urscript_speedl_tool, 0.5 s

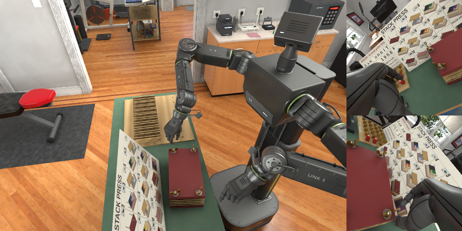R -7 746 642, 0 100 0, -65 0 -76, 10, tips 13 23 104, 13 56 105, 5 36 62, -8 34 56, -18 33 50. L 192 699 351, 0 100 0, 94 -1 34, 59, tips 13 11 103, 13 -86 105, 6 -36 62, -8 -33 55, -18 -33 50. Base. Camera 922, -1 68 74, 100 2 0

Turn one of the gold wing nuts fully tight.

speedl(in_tool([-0.001, 0.006, 0.028, 0.00, 0.00, 0.01]), a=5) # right
rq_move(223) # right
set_thumb([0.000, 0.000, 0.000]) # right
set_index([0.000, 0.000, 0.000]) # right
set_middle([0.000, 0.000, 0.000]) # right
set_ring([0.000, 0.000, 0.000]) # right
set_little([0.000, 0.000, 0.000]) # right
speedl(in_tool([0.000, 0.000, 0.000, 0.00, 0.00, 0.00]), a=5) # left
rq_move(66) # left
set_thumb([0.000, 0.000, 0.000]) # left
set_index([0.000, 0.000, 0.000]) # left
set_middle([0.000, 0.000, 0.000]) # left
set_ring([0.000, 0.000, 0.000]) # left
set_little([0.000, 0.000, 0.000]) # left
set_base([0.000, 0.000, 0.000])
